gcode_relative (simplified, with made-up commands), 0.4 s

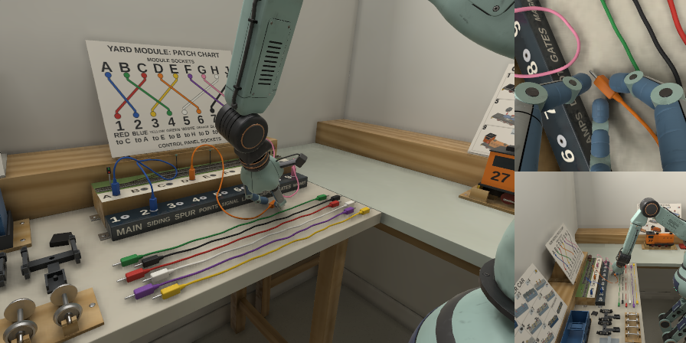R 480 -84 26, 27 -55 -79, -35 70 -62, 21, tips 0 -19 147, 16 9 147, -16 10 147. Base. Camera -39 349 326, 76 -56 -33, -58 -81 4

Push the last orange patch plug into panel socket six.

G91 G1 X0.0 Y-0.7 Z-8.9 A0.0 B0.0 C0.0 S10.0
M100 (thumb) 0.0 6.7 0.7
M100 (index) -5.5 -3.8 0.2
M100 (middle) 5.5 -3.3 0.5
